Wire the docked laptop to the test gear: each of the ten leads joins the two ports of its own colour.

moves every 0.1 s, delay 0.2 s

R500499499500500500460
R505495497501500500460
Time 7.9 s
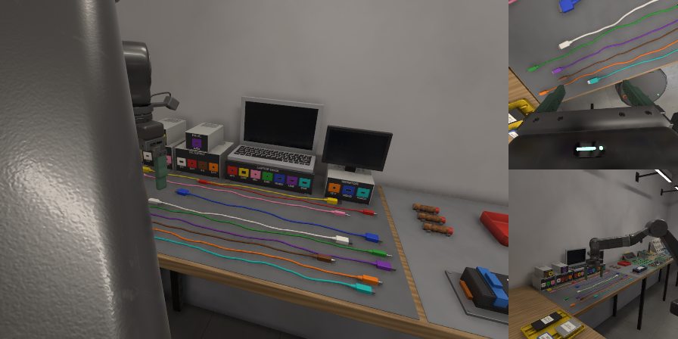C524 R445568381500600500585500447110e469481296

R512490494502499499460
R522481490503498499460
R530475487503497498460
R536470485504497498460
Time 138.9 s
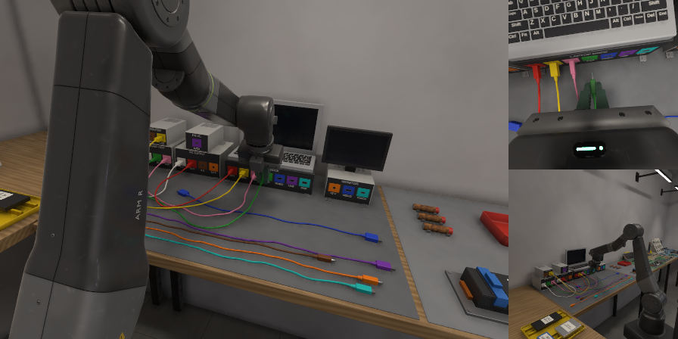C524 R513586425513590541596500471009e469488329

hold
hold
hold
R501500503
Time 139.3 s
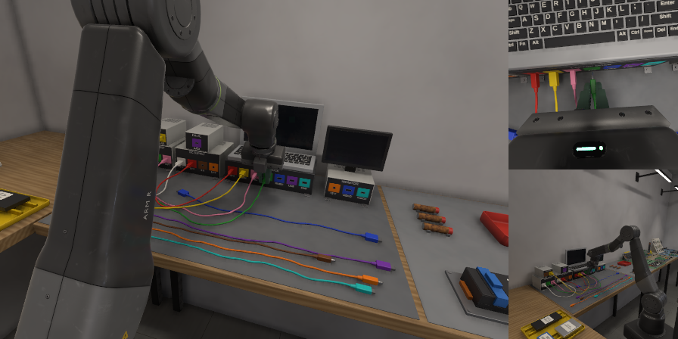C524 R515588429512590542596500473009e471490332

R503500507
R503499508
R502498507
R502499506
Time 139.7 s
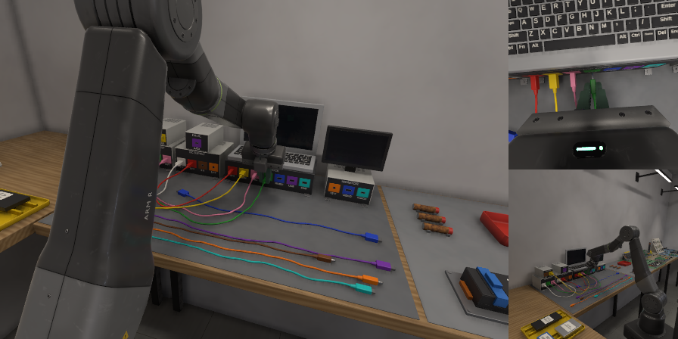C524 R515588431511590542596500473009e471491335

hold
hold
hold
R502499505
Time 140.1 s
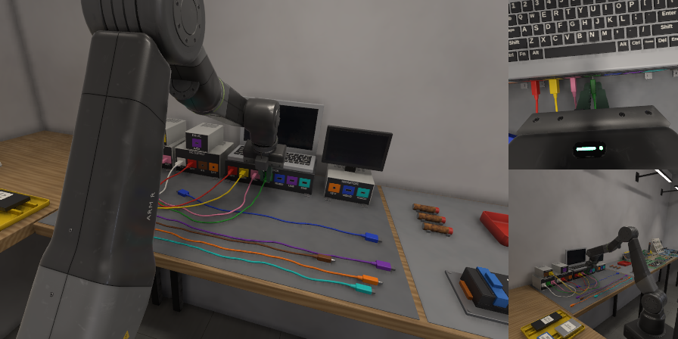C524 R516588433511590541596500473009e472492336

R503499509
R504499511
R504499513
R504499512
hold
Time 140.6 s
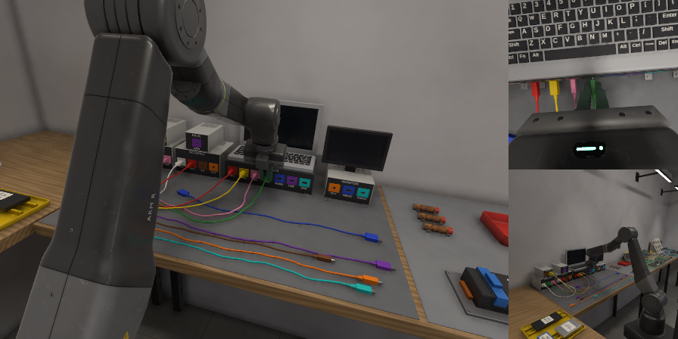C524 R516588434511591540596500473009e472493338

hold
R501499504
R500499499
R500499498
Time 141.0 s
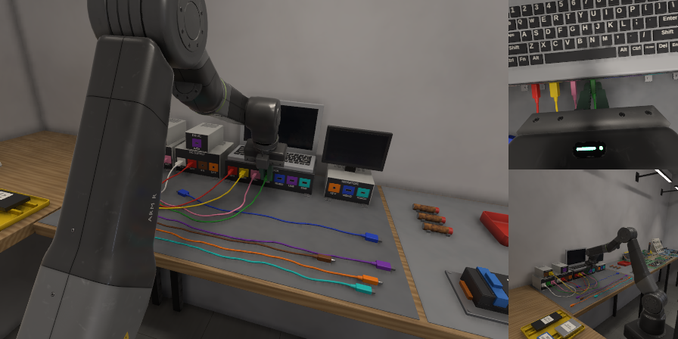C524 R516588434511591540596500473009e472493337

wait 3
R499499499500500500510
R500499499500500500508
hold
hold
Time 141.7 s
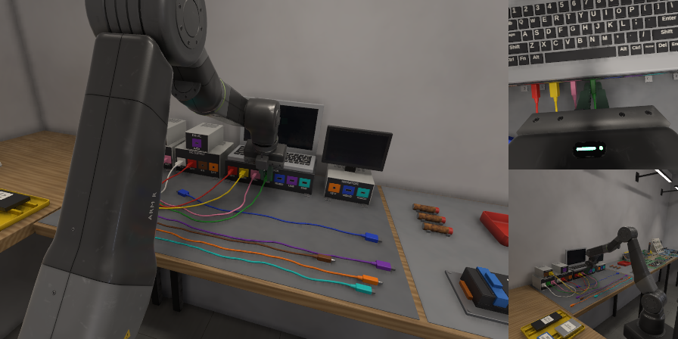C524 R516588434511590542596500473009e472493337

R499498498
R498490494
R496482487500500500510
R493478474500501500500
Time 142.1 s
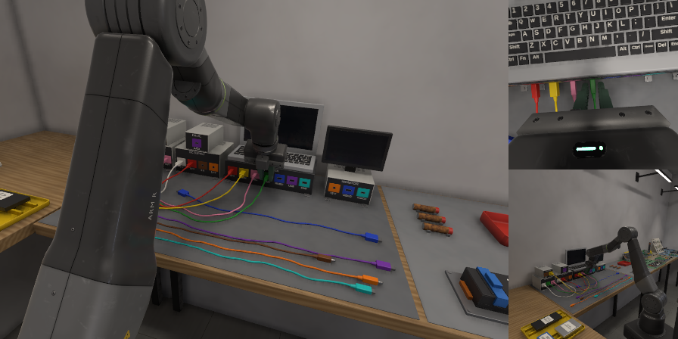C524 R516588434511590542596500473017e471492335

R493478465500502500500
R503485466500508500500
R515494472500515500500
R522500478500518500500
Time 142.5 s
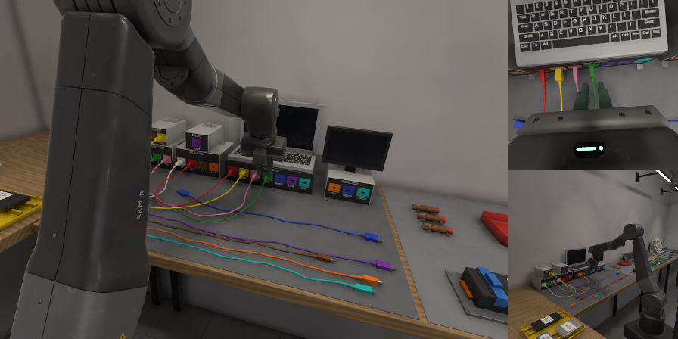C524 R514578422513590542596500471027e468486322

R525500480500518500500
R525500481499518500500
R524500481499519500500
R525500482500519499500
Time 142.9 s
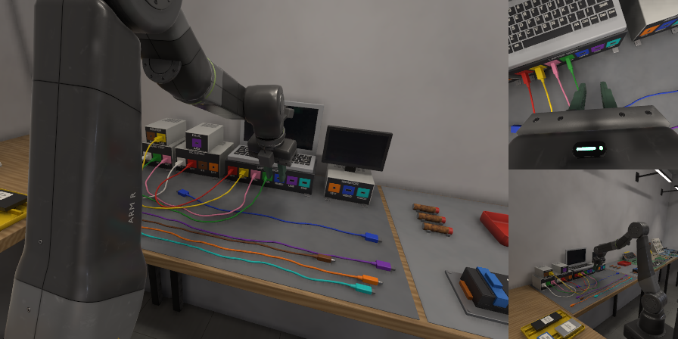C524 R524578413523590537584500446027e469485320

R525500482500518499500
R524501481500518500500
R524501481500519500500
R524500481500519500500
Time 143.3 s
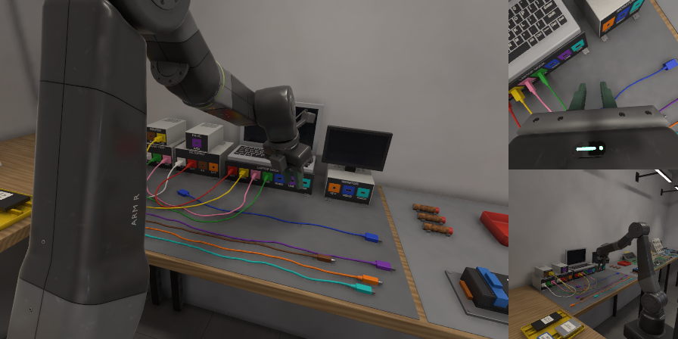C524 R534578407532590530569500427027e471485319

R524499482500518500500
R525500482500518499500
R524500482500519499500
R524500481500519500500
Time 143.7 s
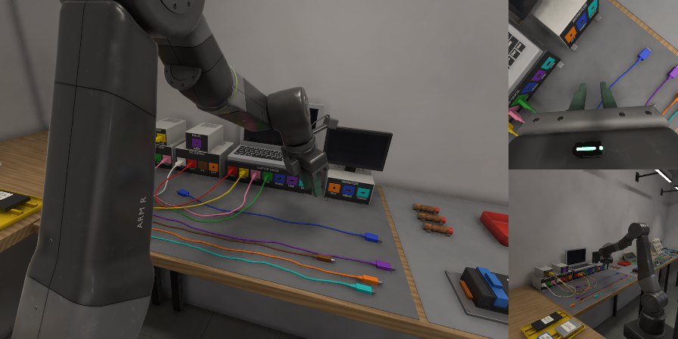C524 R546579398539590518542500409027e475486321

R524500481500518500500
R524500481500518500500
R524500482500518499500
R524501482500519499500
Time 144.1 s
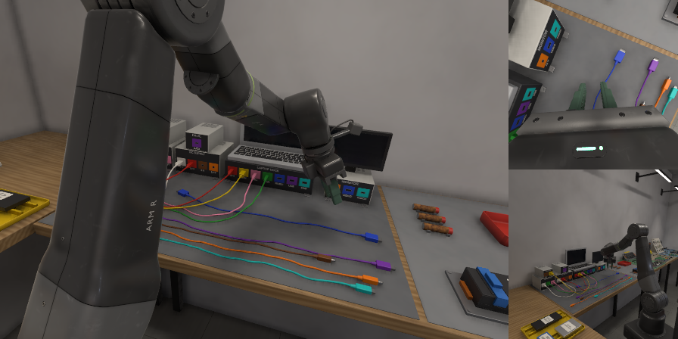C524 R557579390543590507515500401027e480488323

R524503482500519500500
R522505483500517500500
R520505484500516500500
R515504488500512500500
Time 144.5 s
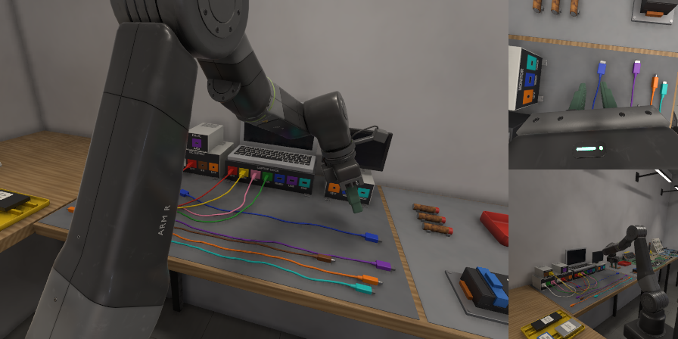C524 R569581383543590494487500401027e486491327

R509503492500508500500
R504501496
hold
hold
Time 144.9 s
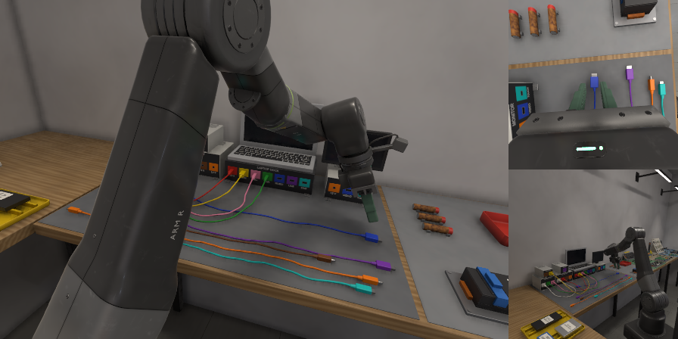C524 R574582379541590488472500404027e489493328

hold
R500508500500501500500
R500518499500503500500
R502524498
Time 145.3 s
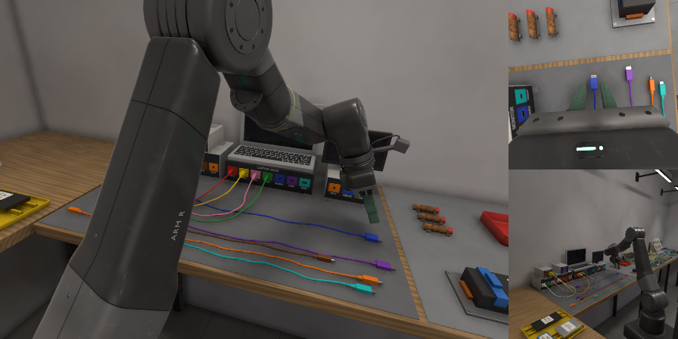C524 R575584379541590487471500404027e490493329

R503524498500501499500
R502520498
R500514499
R499507500500500500500
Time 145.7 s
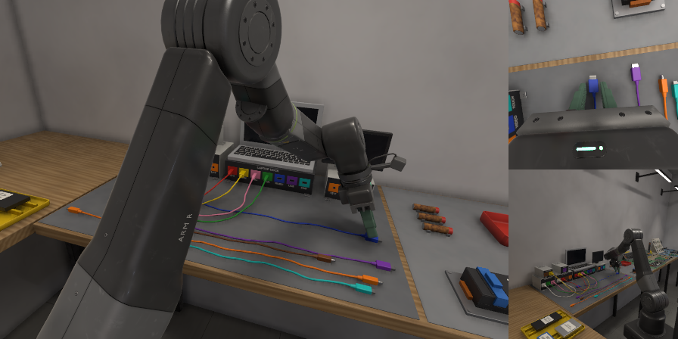C524 R576594378541590486468500405027e493496333

R499502499
hold
R499499499500500500473
R499499500
hold
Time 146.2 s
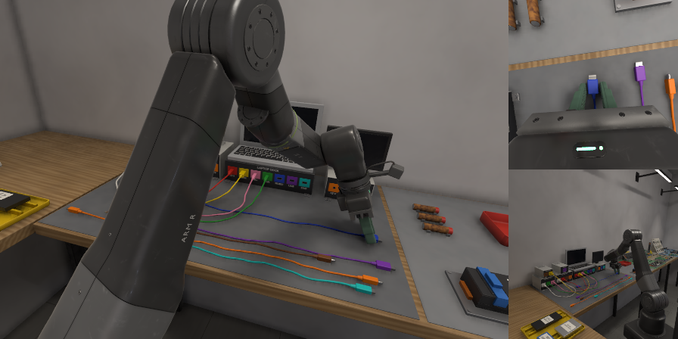C524 R576596378541590486468500405027e494497333

hold
hold
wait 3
R500489499
R503477499500499500500
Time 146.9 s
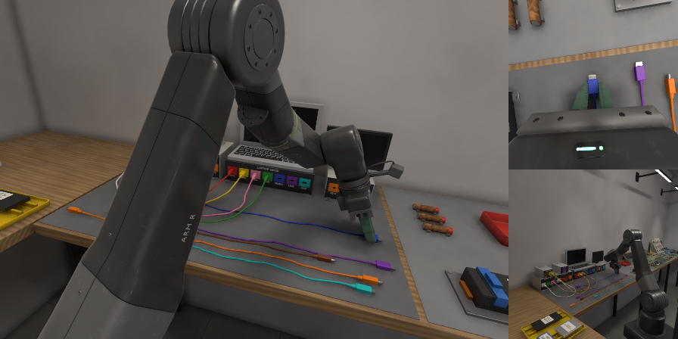C524 R576596378541590486468500405019e494497333

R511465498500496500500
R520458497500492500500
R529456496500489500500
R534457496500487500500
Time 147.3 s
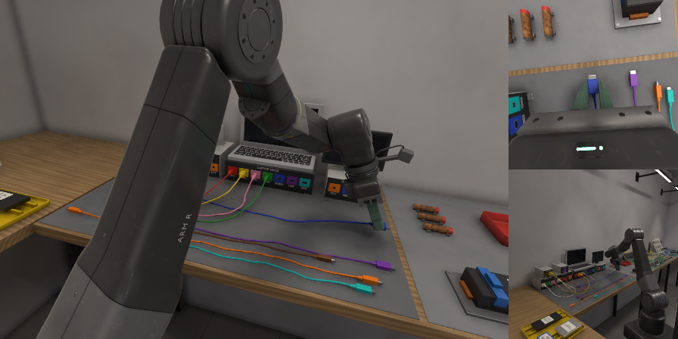C524 R581583378542590488474500403019e493494329

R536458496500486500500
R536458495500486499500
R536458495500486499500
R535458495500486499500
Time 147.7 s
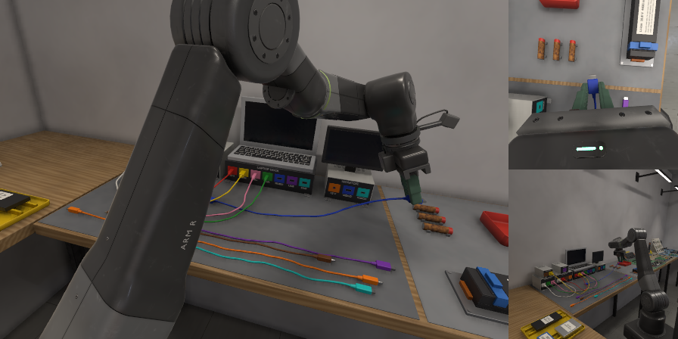C524 R597564377543590497494500400019e498495326

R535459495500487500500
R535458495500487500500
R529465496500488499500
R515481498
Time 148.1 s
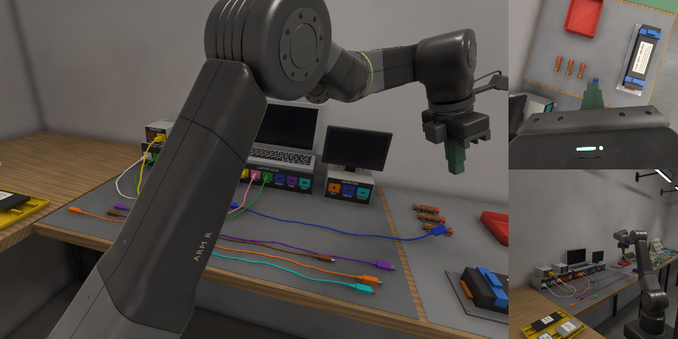C524 R613546375542590506515500401000e507500326

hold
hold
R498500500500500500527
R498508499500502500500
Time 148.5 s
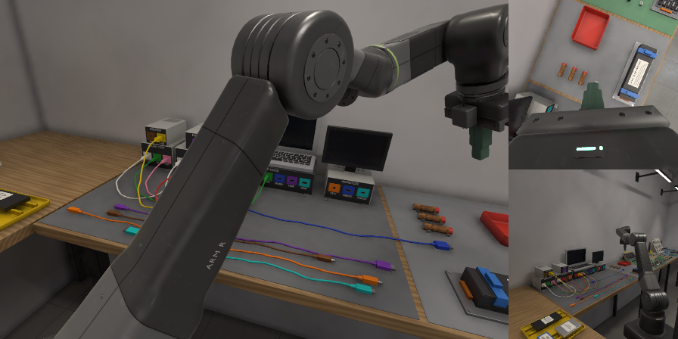C524 R617542375543590508520500402000e511502327

R497519499501505500500
R495532500501509500500
R494542500500511500500
R494549500500513500500
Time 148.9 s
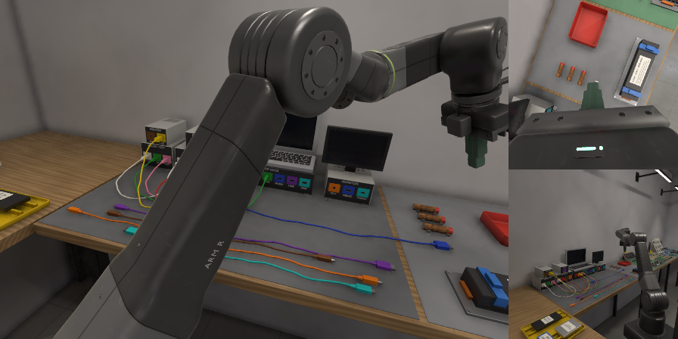C524 R616550375543590506513500401012e510502327

R494550499500514500500
R494548499500513500500
R495543500500511499500
R496532500500509499500
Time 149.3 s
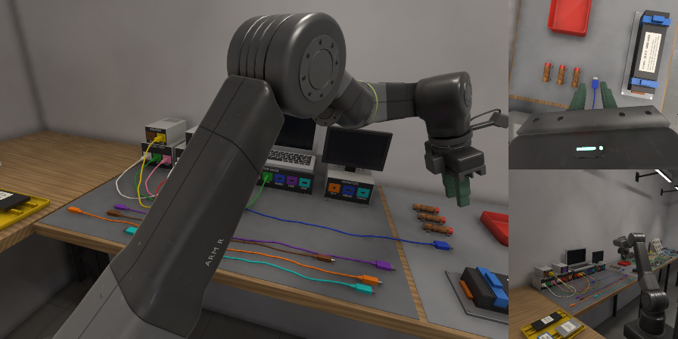C524 R614572375543590497493500400027e510504330

R496520499500506500500
R497510499
hold
R499499500500500500500
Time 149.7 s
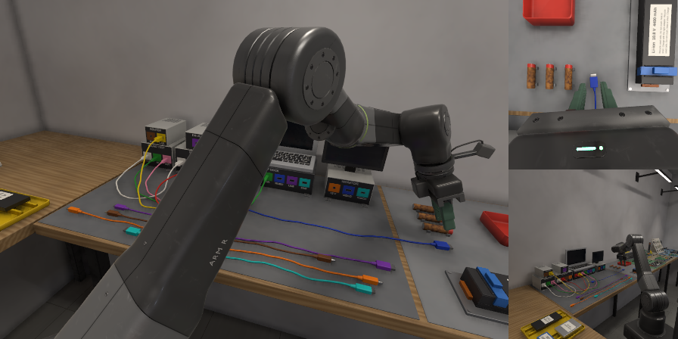C524 R613583375543590493484500401027e511506333

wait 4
R498498500
hold
hold
hold
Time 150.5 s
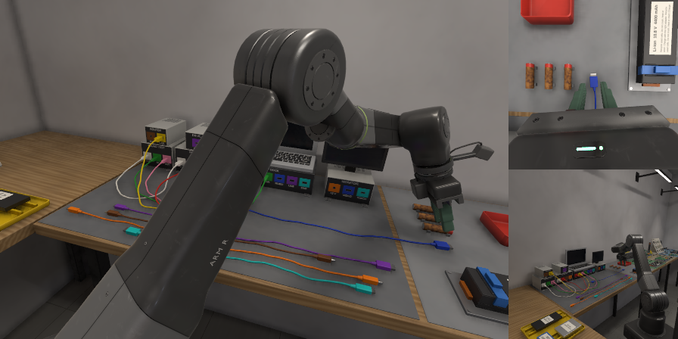C524 R612582375543590493484500401027e511506333

R502508499
R505518498
R506524498
R505524498
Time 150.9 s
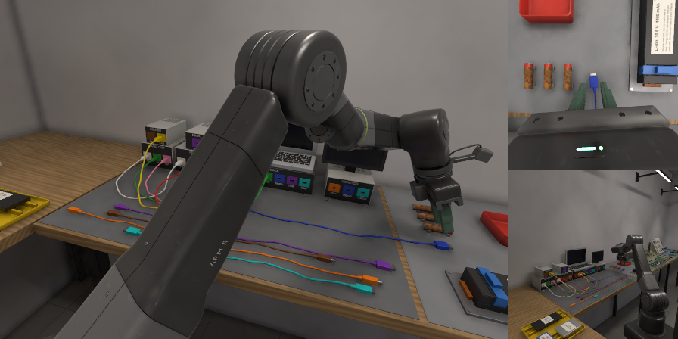C524 R614586375543590493484500401027e513507333

R503520498
R500514499
R499507500
hold
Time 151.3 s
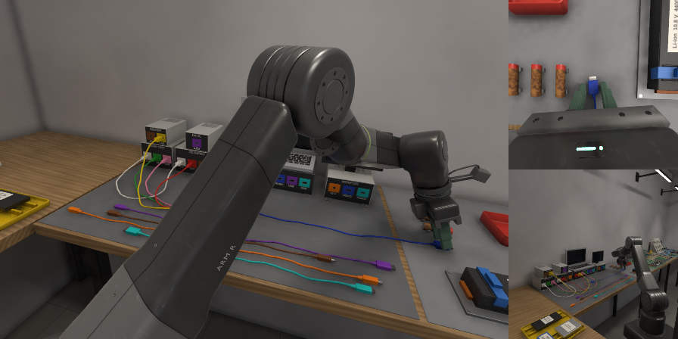C524 R615596374543590493484500401027e516510335

hold
R498499499500500500473
hold
hold
hold
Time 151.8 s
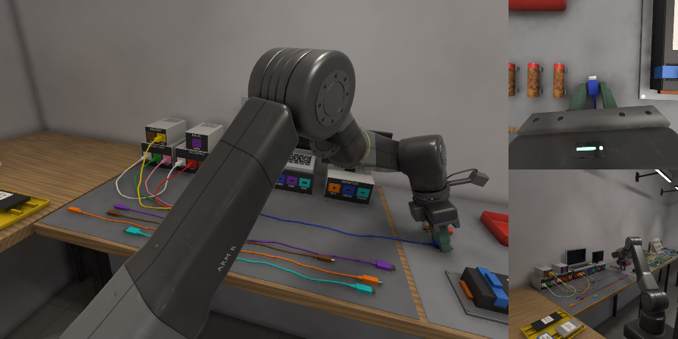C524 R615596374543590493484500401027e516510335

hold
hold
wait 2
R500489500
R500477500
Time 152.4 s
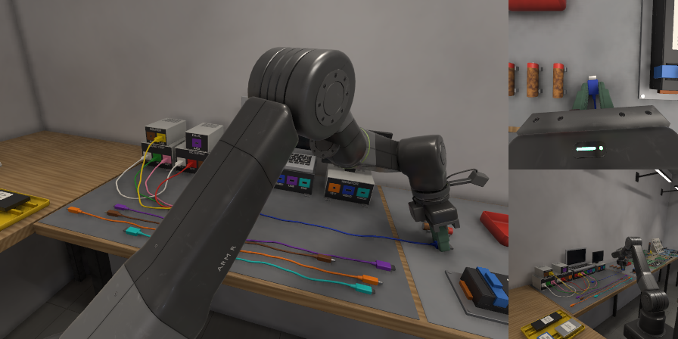C524 R615596374543590493484500401019e516510335

R500463499500497500500
R502454499500493500500
R503448499500490500500
R504447499500487500500
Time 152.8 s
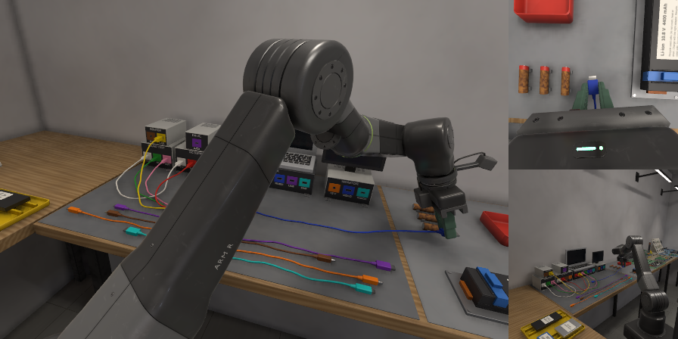C524 R616582374543590495489500401019e513507332

R505446499500486500500
R505447499500487500500
R505447499500487499500
R504446500500486499500
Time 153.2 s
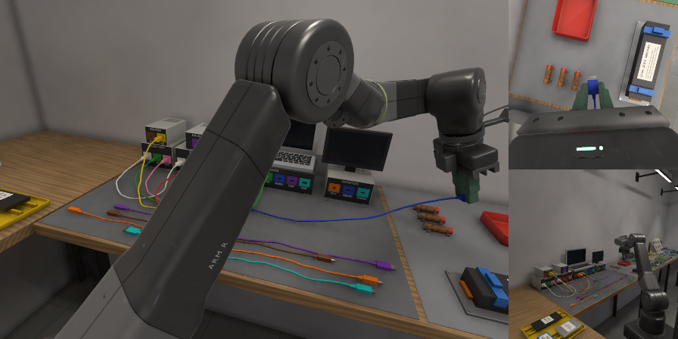C524 R618562374543590503506500400019e512504329

R502447499500486500500
R497453499500485500500
R479474500500485500500
R460497501500485500500
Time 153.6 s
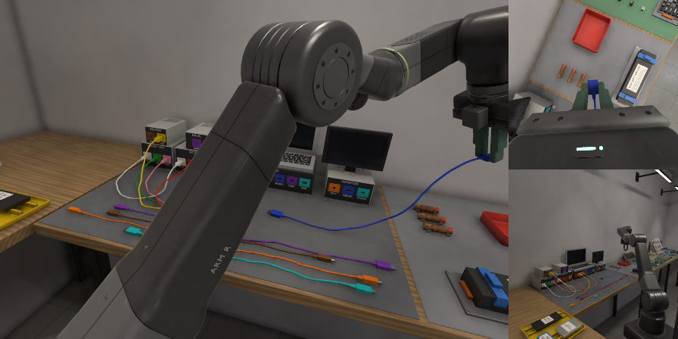C524 R620537374541590513530500405019e514505327

R449511502500485500500
R448518502500486500500
R449520502500486500500
R449520502500486500500
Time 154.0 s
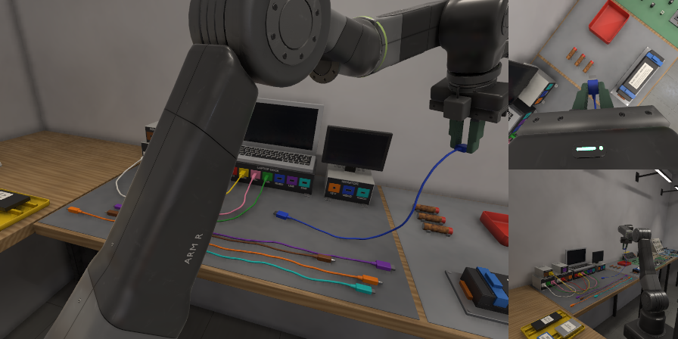C524 R600540374538590522551500414019e497491317

R449520502500486501500
R451522506500486501500
R458528514500485501500
R468534522500483500500
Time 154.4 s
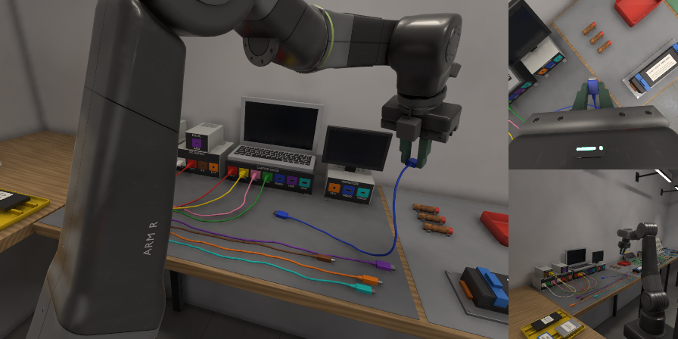C524 R579549375532590530568500427019e482484308

R481537530500484500500
R492537535500485500500
R499537538500486500500
R502537538500486500500
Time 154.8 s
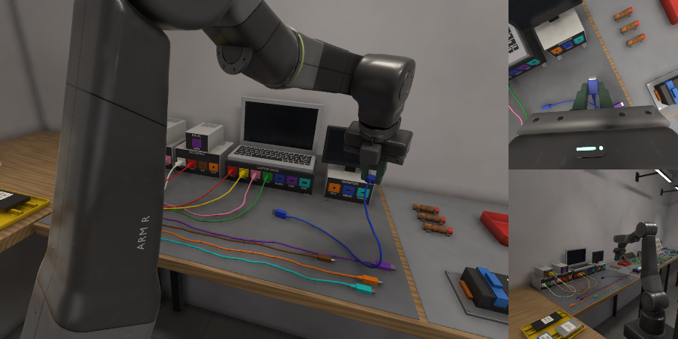C524 R569565387524590536584499445019e484486313

R503536537501486500500
R505534536501487500500
R506529532500488500500
R506522527500490500500
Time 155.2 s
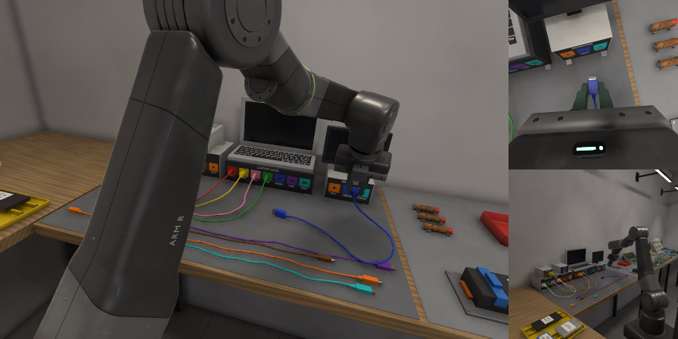C524 R570581404516590540593500464019e493494327

R505512520
R504504515501498500500
R502499508
R501499502
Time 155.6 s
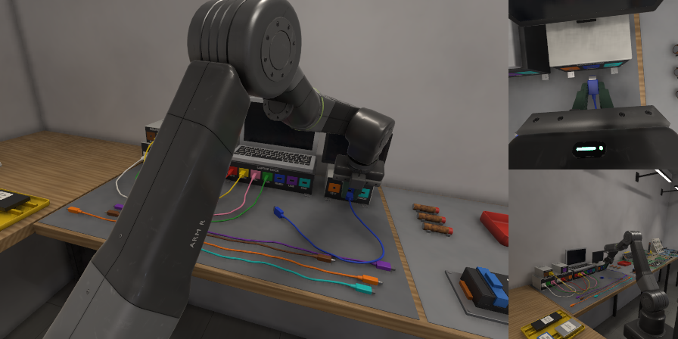C524 R573588414512590542596500473019e499500335

hold
hold
hold
hold
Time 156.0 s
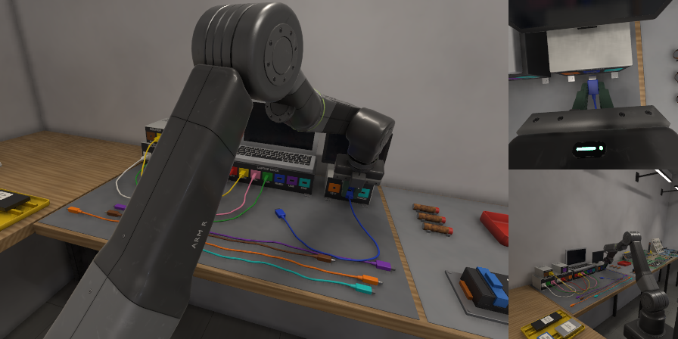C524 R573588415511590542596500473019e499500335

R500499504
R501499508
R502499509
R502498508
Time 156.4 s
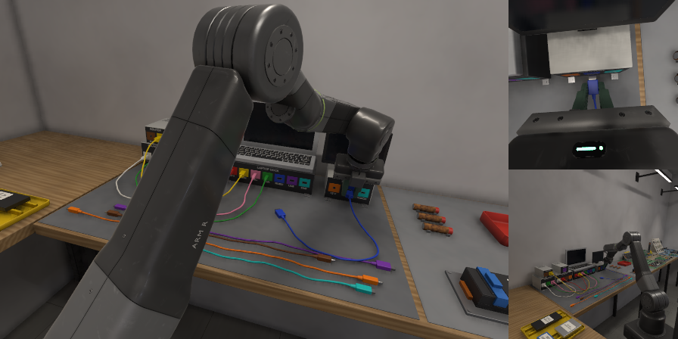C524 R573588417511590542596500473019e500501336

hold
hold
R501499505
hold
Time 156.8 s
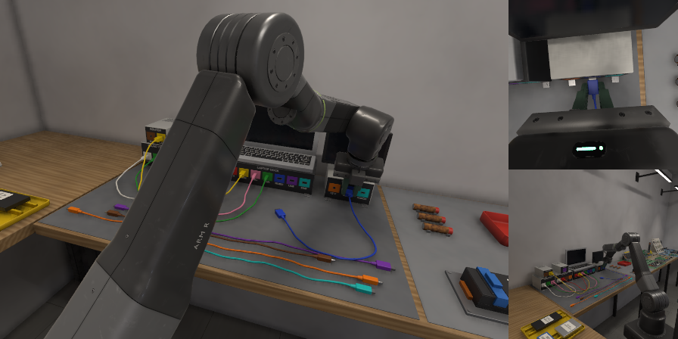C524 R574588417511591541596501473019e501502338

hold
R502499507
R503499510
R503499512
R503499512
hold
